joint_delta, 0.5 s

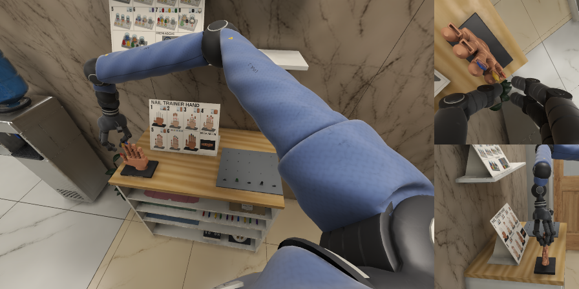R joints 100 10 -108 77 -63 16 57, 876 139 177, 3 23 -97, -25 94 21, 12, tips 0 -18 177, 15 17 178, -15 17 178. Torso joints 745. Head -26 43. Camera 133 -39 745, 65 -32 -69, -43 -90 0

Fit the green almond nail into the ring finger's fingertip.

R579555467613489534309501t500500500i500500500m500500500 E501500
